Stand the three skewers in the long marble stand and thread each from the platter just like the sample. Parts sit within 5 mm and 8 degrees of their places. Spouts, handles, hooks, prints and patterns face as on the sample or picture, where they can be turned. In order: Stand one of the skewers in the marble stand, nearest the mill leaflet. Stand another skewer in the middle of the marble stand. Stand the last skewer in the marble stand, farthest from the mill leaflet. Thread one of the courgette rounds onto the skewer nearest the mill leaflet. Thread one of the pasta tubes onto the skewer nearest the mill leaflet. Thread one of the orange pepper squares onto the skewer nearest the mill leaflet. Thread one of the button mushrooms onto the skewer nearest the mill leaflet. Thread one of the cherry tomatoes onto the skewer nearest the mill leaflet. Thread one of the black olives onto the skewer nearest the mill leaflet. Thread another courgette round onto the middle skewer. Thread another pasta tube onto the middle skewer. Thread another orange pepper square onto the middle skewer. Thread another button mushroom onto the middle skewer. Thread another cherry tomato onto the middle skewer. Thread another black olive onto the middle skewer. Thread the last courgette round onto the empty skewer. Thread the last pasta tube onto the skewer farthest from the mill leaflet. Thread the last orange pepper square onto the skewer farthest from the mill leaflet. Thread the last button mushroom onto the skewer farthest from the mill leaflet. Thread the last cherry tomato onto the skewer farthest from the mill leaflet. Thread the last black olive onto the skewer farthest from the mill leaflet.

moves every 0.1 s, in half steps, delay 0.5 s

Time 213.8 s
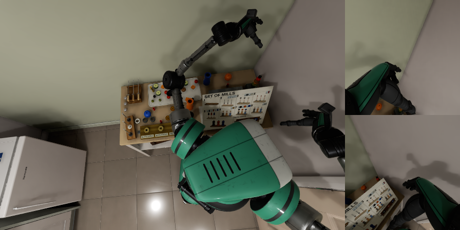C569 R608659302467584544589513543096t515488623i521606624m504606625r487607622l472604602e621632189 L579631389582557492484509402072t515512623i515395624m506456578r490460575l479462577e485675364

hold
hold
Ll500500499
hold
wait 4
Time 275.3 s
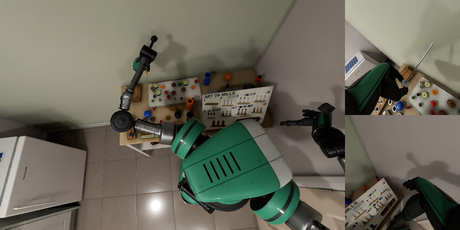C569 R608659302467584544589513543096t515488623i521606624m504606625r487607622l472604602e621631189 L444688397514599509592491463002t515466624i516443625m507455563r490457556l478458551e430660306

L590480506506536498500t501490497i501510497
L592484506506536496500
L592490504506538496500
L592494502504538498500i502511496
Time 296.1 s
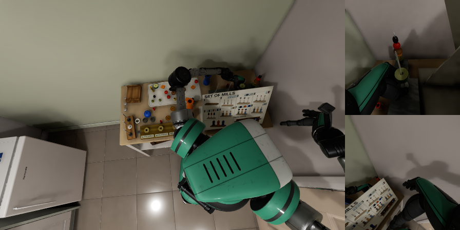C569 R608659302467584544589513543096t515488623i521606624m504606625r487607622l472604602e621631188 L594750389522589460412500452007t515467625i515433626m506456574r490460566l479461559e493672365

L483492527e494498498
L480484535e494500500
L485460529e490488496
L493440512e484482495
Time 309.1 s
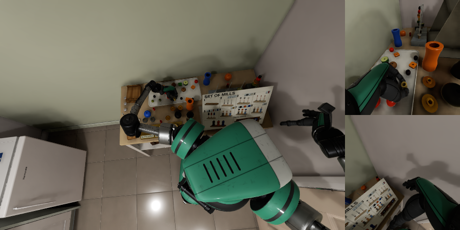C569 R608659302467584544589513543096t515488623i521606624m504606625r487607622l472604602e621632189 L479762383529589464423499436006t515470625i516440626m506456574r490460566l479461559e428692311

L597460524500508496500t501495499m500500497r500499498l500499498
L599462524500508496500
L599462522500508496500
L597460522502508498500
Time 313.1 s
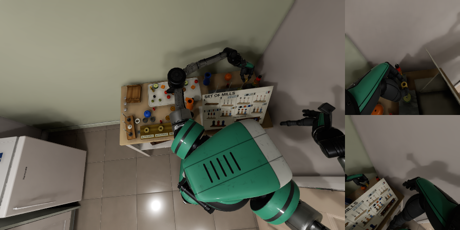C569 R608659302467584544589513543096t515488623i521606624m504606625r487607622l472604602e621632189 L594719389515589457406499466005t516469624i516441626m507456565r490458558l478459552e489674365

L500570498e506530502
L500544498
L500520500
L498506500
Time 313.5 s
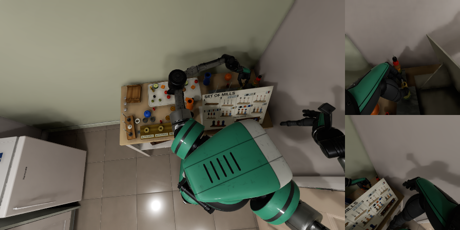C569 R608658302467584544589513543096t515488623i521606624m504606625r487607622l472604602e621632189 L594732389515589457406499466005t516469624i516441626m507456565r490458558l478459552e490678365

hold
hold
L500502500t500494499i501505499m500500499r500499499
L500502496t500498500i500502500r500500499
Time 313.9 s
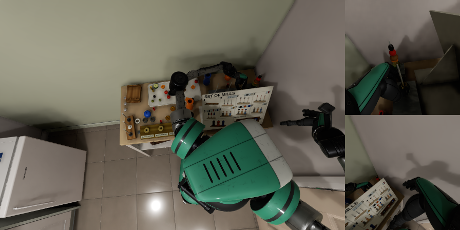C569 R608659302467584544589513543096t515488623i521606624m504606625r487607622l472604602e621631188 L594745389515589457406499466005t516469624i516442626m507456565r490458558l478459552e491684366

Lt500501500i500499500m500500501r500501500
L498500500t500501500m500500501r500501501
L496494510t500502500i500498500
L489488523t500502500i500497500
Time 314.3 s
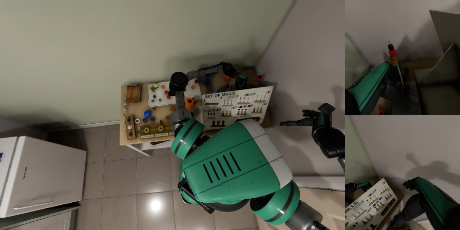C569 R608659302467584544589513543096t515488623i521606624m504606625r487607622l472604602e621631188 L594745389515589457406500466005t516469624i516442626m507456565r490458558l478459552e491684366

L470482537502496502500t500505500i499493500m500500501r500500501l500501501
L444482547506492502500t499510500i499488500m500502503r500500503l501502503
L420488540512486501500t499511500i499487500m500501505r500500504l500501503
L401498527514482503500t499507500m500500505r500500504e407482476
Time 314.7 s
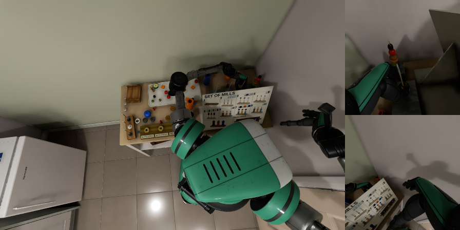C569 R608659302467584544589513543096t515488623i521606624m504606625r487607622l472604602e621631188 L594745389515589457406499466007t516471625i516440626m507456566r490459558l478459552e491684366

L394498511514480501500m500499505r500500503l500500502e400484468
L394498501512480499500e392496455
L394498493510478498500r500500502l500500502e395506447
L393498487508478496500l500500502
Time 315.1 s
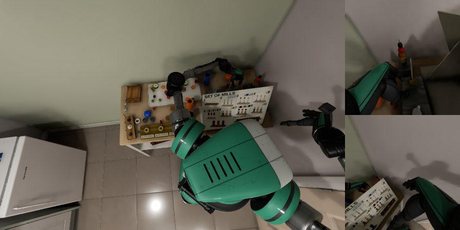C569 R608659302467584544589513543096t515488623i521606624m504606625r487607622l472604602e621631188 L585742397516590460408500462019t516478625i515431626m507457568r490459560l478460554e487683365

L393500485504480496500
L393506489500480496500r500501501
L394512499496480496500l501500501
L396520509494482494500
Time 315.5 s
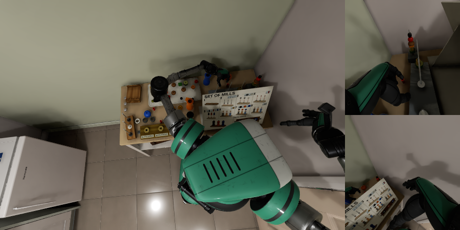C569 R608659302467584544589513543096t515488623i521606624m504606625r487607622l472604602e621631189 L563742400521594472415504448027t515483625i515424626m507456573r490459564l478460557e466681358

L403528522488484497500
L412536538484484499500l500501501
L424542549484488501500
L440546551486492501500
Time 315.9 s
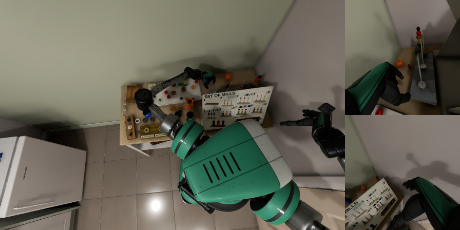C569 R608659302467584544589513543096t515488623i521606624m504606625r487607622l472604602e621631188 L538743397529593479425508434027t515483625i515424626m507456574r490460566l478460558e442686339

L464540536490494500500
L485532517
L496518502
hold
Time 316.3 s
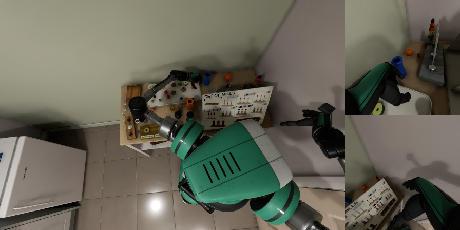C569 R608658302467584544589513543096t515488623i521606624m504606625r487607622l472604602e621631188 L520749402533591474433504426027t515483625i515424626m507456574r490460566l479461559e438687333

hold
hold
L500500502
hold
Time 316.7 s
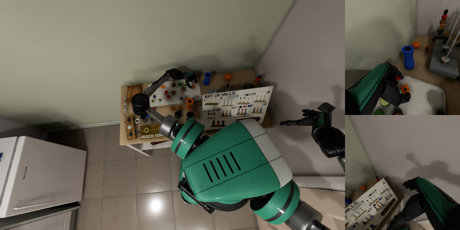C569 R608659302467584544589513543096t515488623i521606624m504606625r487607622l472604602e621631188 L513757409534589470435499424027t515483625i515424626m507456574r490460566l479461560e440687337

hold
hold
L500516500t500494500i500505500
L500534500t501494499i501507499r500500499l500499499
L500536500t500497500i500504500r499500500l501500500
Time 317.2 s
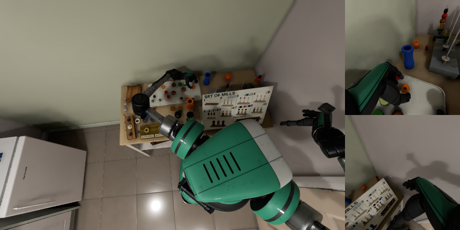C569 R608659302467584544589513543096t515488623i521606624m504606625r487607622l472604602e621631188 L513757408534589470435499424027t515483625i515424626m507456574r490460566l479461560e440687337

L498528502500498500500t500498499i500503499
L498514500t500496499i500505499m500500498r500500499l500500499
Lt500499500i500499500m499500501r500500501l500499500
Lt499500500i500499500
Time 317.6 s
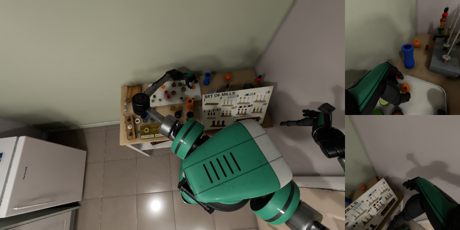C569 R608659302467584544589513543096t515488623i521606624m504606625r487607622l472604602e621631188 L513759409534589471435500424023t515480625i515427626m507456574r490460566l479461560e441687338

Lt499497500i500502500m499500500r500500499l500500499
Li500504500m500500497r500500497l500500498
hold
L502500498t499497499i500504499m501500497r500500497l501500498
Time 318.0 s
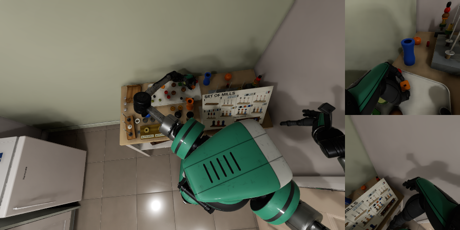C569 R608659302467584544589513543096t515488623i521606624m504606625r487607622l472604602e621631188 L513764409534589471436500423017t516476624i515432625m507456573r490460565l479461559e442687339

Lt499496499i500504499m500500497l501499498
Lr500499498l501499498
Lt500497500i500502500
Lr500499499l500500499
hold
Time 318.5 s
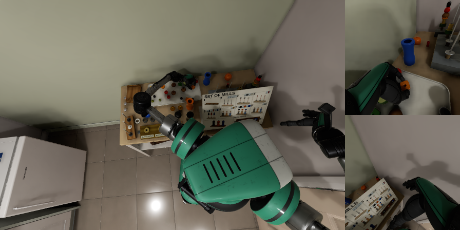C569 R608659302467584544589513543096t515488623i521606624m504606625r487607622l472604602e621631188 L513764409534589471436500423015t516475624i515433625m506456571r490460564l478460558e442687339

L500498500t500497500i500503500
L500486500
L502468498500502500500t500496499i500504499
L516444489500508498500t501495499i501505499
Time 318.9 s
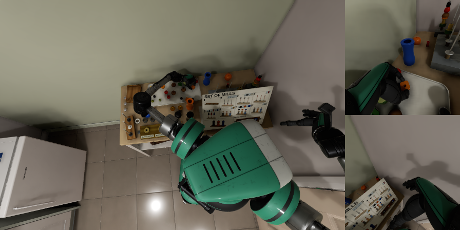C569 R608659302467584544589513543096t515488623i521606624m504606625r487607622l472604602e621631188 L513764409534589471436499423014t515474624i515434625m506456568r490459561l479459555e442687339

L531428481502514494500
L555424471504522492500
L573430467506530490500t500498500
L587436472505532488500t499502501i499499501m500500506r500501505l500501505
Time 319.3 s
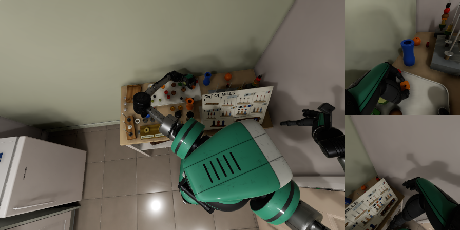C569 R608659302467584544589513543096t515488623i521606624m504606625r487607622l472604602e621631188 L513762408534589471436499423013t515474624i515434626m506456568r490459561l478460555e442687339

L591440480504532490500t499499501i499502501
L596444490504530492500t499497501i500503501
Re500500502 L600446497504530494500t500496500i501506500e563472559
L582460500502522498500t500495500i501507500
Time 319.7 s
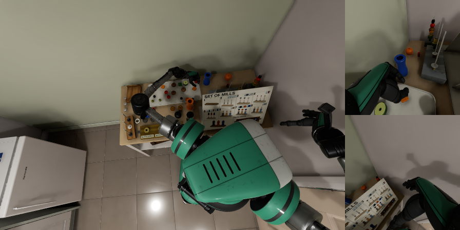C569 R608658302467584544589513543096t515488623i521606624m504606625r487607622l472604602e621631188 L522747404534588468427504432007t516469623i516438625m506456568r490459561l478460555e440687337

L542478502500510500500t500495500i501507500
Lt500495500i501506499
Lt500495500
L498500500500500500500t500499500i499500500
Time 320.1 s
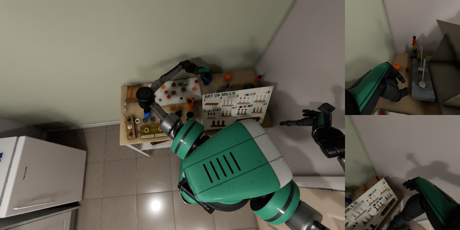C569 R608659302467584544589513543096t515488623i521606624m504606625r487607622l472604602e621631188 L542735400532587463414511451004t515468625i516440626m506457574r490460566l478461560e447685345

L494504498500498500500t500505500i499491500
L484510497500496502500t500511500i498486500
L462522496498490502500t500516500i499482500
L442534493496486502500t500516500i499483500
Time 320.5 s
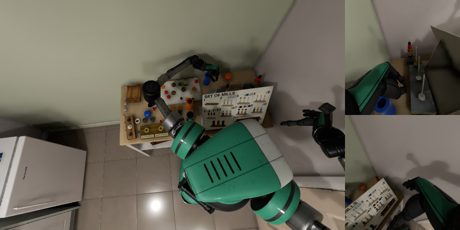C569 R608659302467584544589513543096t515488623i521606624m504606625r487607622l472604602e621631189 L550731400530587461410512458000t515462625i517448626m506456574r490460566l478461560e455681352

L424544493496480504500
L416546496498476508500
L416548504498474510500
L421552514496474510500
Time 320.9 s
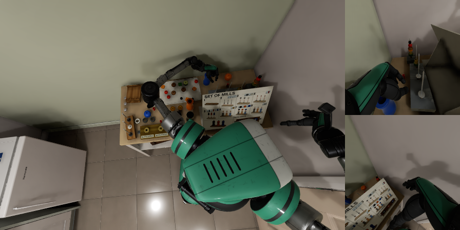C569 R608659302467584544589513543096t515488623i521606624m504606625r487607622l472604602e621631189 L547733400530587462411511456006t515468625i516438626m506456574r490460566l478461560e454681351

L431554525496474508500
L443556531496478506500
L463548524498486504500
L483538513498492504500
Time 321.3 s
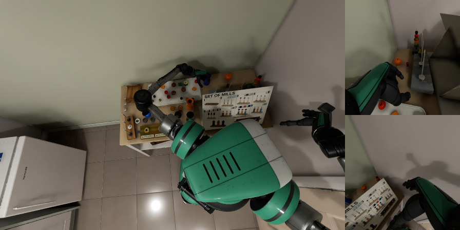C569 R608658302467584544589513543096t515488623i521606624m504606625r487607622l472604602e621631189 L529743399532588465420505440026t515482625i515425626m506456574r490460566l478461560e442686339

L496520504
L500508500
hold
hold
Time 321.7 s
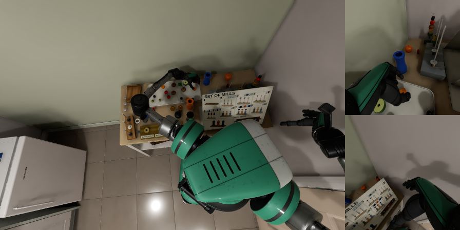C569 R608659302467584544589513543096t515488623i521606624m504606625r487607622l472604602e621631189 L517754404533589468430501429026t515482625i515425626m506456574r490460566l478461560e440687336

hold
hold
hold
hold
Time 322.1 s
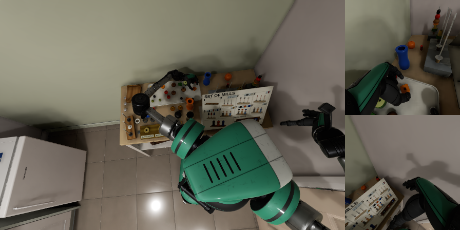C569 R608659302467584544589513543096t515488623i521606624m504606625r487607622l472604602e621631189 L516758405533589468431499427026t515482625i515425626m506456574r490460566l478461560e441687337

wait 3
L498518500t500495500i500505500
L498534500t500494499i500504499l501500499
L498536500t500493499i500506499m500500497r500499498l501500498
L498526502t500499500i500502500m500500501r500500501l501500500
L500514500t500497500i500504500m500500499r500500499l500500499
Lm500500498r500500498l500500498
Lt499496499i500503499
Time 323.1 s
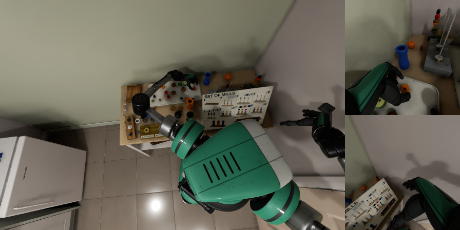C569 R608659302467584544589513543096t515488623i521606624m504606625r487607622l472604602e621631189 L516760405533589468431499427023t515480625i515427626m506456574r490460566l478461560e441687339

Lt499497500i500502500m500500497r500500497l500500498
L500506500i500502500r500499498
L500502500t499497500i500502500m500500498l500499499
L500500500t499496499i500503499r500499499l500499499
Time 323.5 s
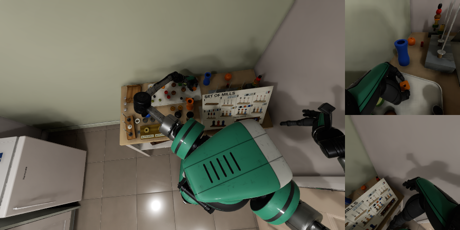C569 R608658302467584544589513543096t515488623i521606624m504606625r487607622l472604602e621631189 L516764405533589468431500427017t516476624i515431625m506457573r490460565l479461559e442687340

Lm500500499
Lm500500499r500500499
Li500502500
hold
hold
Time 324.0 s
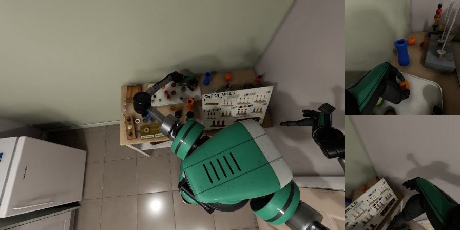C569 R608659302467584544589513543096t515488623i521606624m504606625r487607622l472604602e621631189 L516764405533589468431499427014t516474624i516433625m506456569r490459561l478460556e442687340

L502498500
L500486500
L502468498500502500500
L512444493500506498500
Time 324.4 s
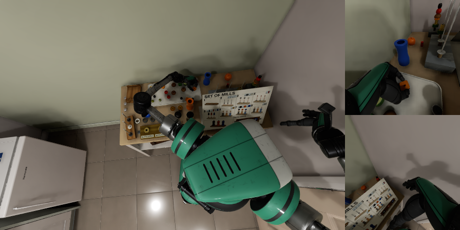C569 R608659302467584544589513543096t515488623i521606624m504606625r487607622l472604602e621631189 L516764405533589468431499427013t516473624i515433625m506456568r490459561l478460555e442687340

L525424487498510496500
L547420482496520492500
L567424483496528492500
L584430488498532492500
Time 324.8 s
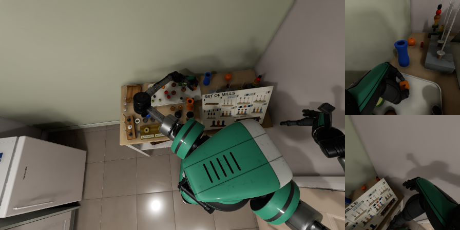C569 R608659302467584544589513543096t515488623i521606624m504606625r487607622l472604602e621631189 L516761405533589468431499428013t515473624i515433625m506456568r490459561l478460555e441687339

L592436496500532494500
L596444502502534496500e567474563
L600450505504534496500e579466562
L602456505506530498500e587470558
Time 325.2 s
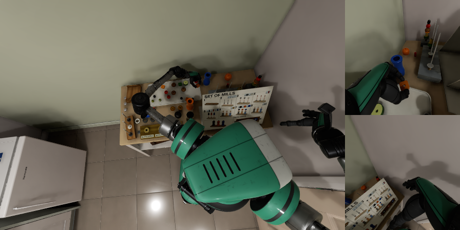C569 R608658302467584544589513543096t515488623i521606624m504606625r487607622l472604602e621631189 L523747402533587463424501435013t515473624i515433625m506456568r490459561l478460555e441687338

L604460503506528502500
L606462497506528502500
L606462493506526502500
L603462485504522504500
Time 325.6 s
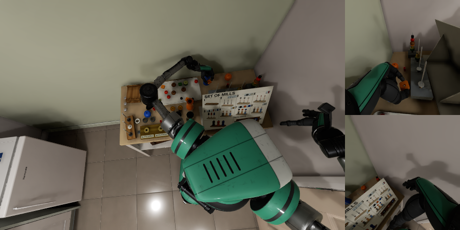C569 R608659302467584544590513543096t515488623i521606624m504606625r487607622l472604602e621631189 L543734401526586456410504456013t515473624i515433625m506456568r490459561l478460555e452683349

L603462481502520506500t501498500i500503499
L597462476500518506500e599500514
L587466474500516504500
L563476479500512502500
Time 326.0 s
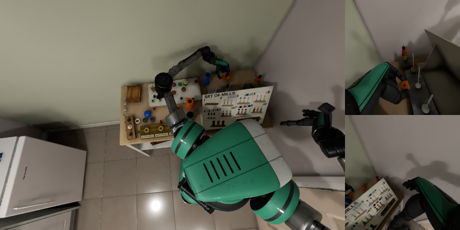C569 R608659302467584544590513543096t515488623i521606624m504606625r487607622l472604602e621632189 L565725402516588455403505476013t515473624i515433625m506456568r490459561l478460555e472677361

L539484486500508502500
L518492495
hold
hold
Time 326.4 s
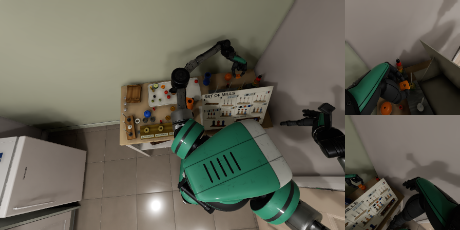C569 R608658302467584544590513543096t515488623i521606624m504606625r487607622l472604602e621632189 L586717398505589454400501491013t516473624i515434625m506456568r490459561l478460555e493675365

hold
hold
hold
hold
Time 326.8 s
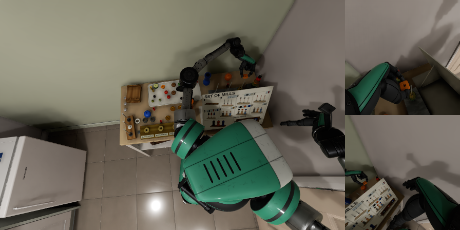C569 R608659302467584544589513543096t515488623i521606624m504606625r487607622l472604602e621631189 L593714395502589454400500496013t516473624i515434625m506456568r490459561l478460555e505675365

L499498488
L501500476
L503500472500502500500
L503500476
L501504486
L500512494
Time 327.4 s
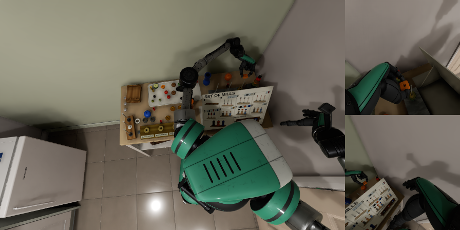C569 R608659302467584544589513543096t515488623i521606624m504606625r487607622l472604602e621632189 L593714395502589454400500496013t516473624i515434625m506456568r490459561l478460555e504675365

L500518498
L500518500
L500512500
hold
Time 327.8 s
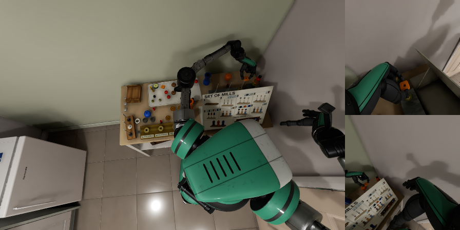C569 R608659302467584544589513543096t515488623i521606624m504606625r487607622l472604602e621632189 L594715390502589454400500497013t516473624i515434625m506456568r490459561l478460555e501674365

hold
hold
L500502502
L498504504
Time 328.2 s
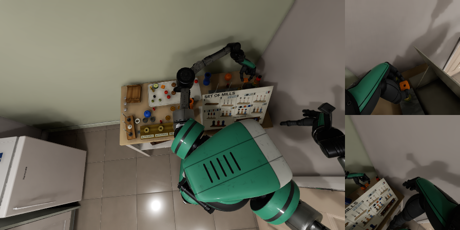C569 R608659302467584544589513543096t515488623i521606624m504606625r487607622l472604602e621632189 L594718389502589454400500497013t516473624i515434624m506456568r490459561l478460555e500676366

hold
hold
hold
L502500502490500502500
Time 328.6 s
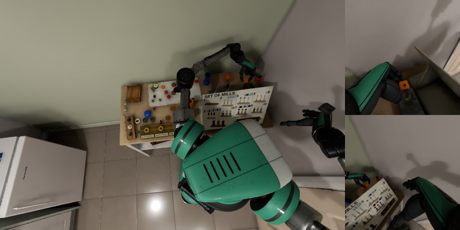C569 R608659302467584544589513543096t515488623i521606624m504606625r487607622l472604602e621632189 L594718389502589454400500497013t517473624i515434624m506456568r490459561l478460555e500676366

L502500504478500505500
L502502504474500505500
L502502504476500505500e536528496
L500502502484500505500
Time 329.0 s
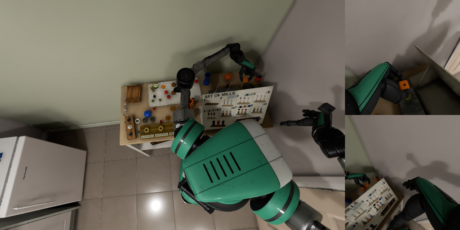C569 R608659302467584544589513543096t515488623i521606624m504606625r487607622l472604602e621632189 L593719390502589454400500497013t517474624i515434624m506456568r490459561l478460555e501676366

hold
hold
hold
L500502500t499496499i500502500
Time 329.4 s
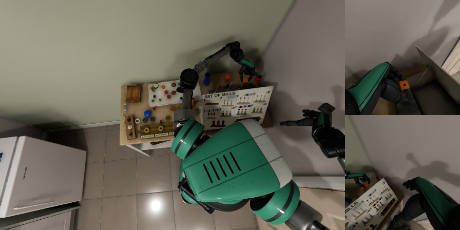C569 R608659302467584544589513543096t515488623i521606624m504606625r487607622l472604602e621632189 L594719390500583444400497497013t517474624i515434624m506456568r490459561l478460555e506679366

L500504500
L500504500
hold
hold
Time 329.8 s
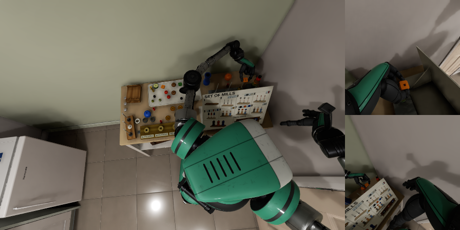C569 R608659302467584544589513543096t515488623i521606624m504606625r487607622l472604602e621631189 L594719390498578438400495497013t517474624i515434624m506456568r490459561l478460555e509681365

L500502500
L500504502
hold
hold
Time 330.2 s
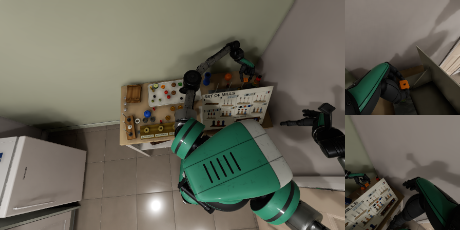C569 R608659302467584544589513543096t515488623i521606624m504606625r487607622l472604602e621631189 L594719390498578438400495497013t516473624i515433625m506456568r490459561l478460555e509682365

hold
L500504498
L500508498
L500510498
L500508500
